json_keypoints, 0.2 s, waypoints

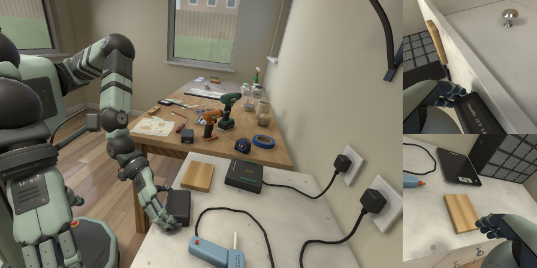R 507 -276 139, 12 23 -97, 63 -77 -11, 81, tips 13 -23 97, 18 101 97, 4 102 98, -10 102 95. L 579 -85 23, 77 26 -59, -29 96 3, 81, tips 14 19 99, 18 -98 99, 3 -97 101, -11 -98 98. Camera 691 -425 416, -14 89 -44, 97 20 10
{"right": {"points": [492.9, -303.5, 255.3, 475.4, -236.7, 145.0, 538.4, -314.4, 133.9], "thumb": [12.9, -22.6, 96.5], "index": [17.6, 101.2, 96.9], "middle": [3.7, 101.8, 97.5], "ring": [-10.0, 102.0, 94.6]}, "left": {"points": [487.2, -115.1, 93.7, 564.5, -36.4, 24.7, 594.1, -132.6, 21.6], "thumb": [13.6, 18.7, 98.7], "index": [17.7, -98.1, 99.3], "middle": [3.1, -97.4, 101.0], "ring": [-11.0, -97.6, 98.0]}}

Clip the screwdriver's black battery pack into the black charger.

{"right": {"points": [493.0, -303.4, 255.2, 475.4, -236.7, 144.9, 538.4, -314.3, 133.8], "thumb": [12.6, -22.8, 96.3], "index": [17.7, 101.6, 96.1], "middle": [3.7, 101.7, 97.6], "ring": [-10.0, 101.9, 94.7]}, "left": {"points": [490.3, -114.1, 93.7, 567.6, -35.4, 24.8, 597.1, -131.5, 21.5], "thumb": [12.3, 18.0, 99.4], "index": [17.8, -96.5, 100.0], "middle": [3.1, -97.5, 101.0], "ring": [-11.0, -97.7, 97.9]}}
